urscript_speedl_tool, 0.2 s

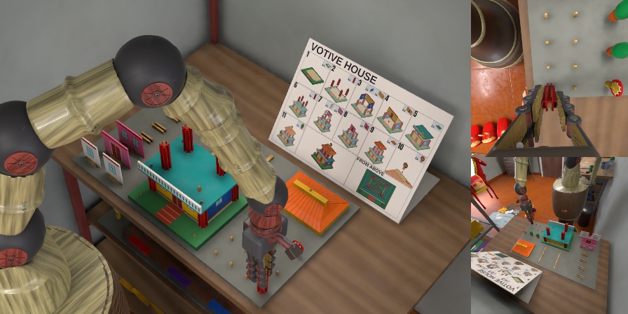R 58 1381 885, 0 100 0, 67 0 74, 21. Base. Camera 1461, 0 75 66, 100 0 0

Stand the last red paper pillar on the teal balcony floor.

speedl(in_tool([0.009, 0.004, -0.114, 0.00, 0.00, 0.00]), a=5)
rq_move(219)
set_base([0.000, 0.000, 0.00])
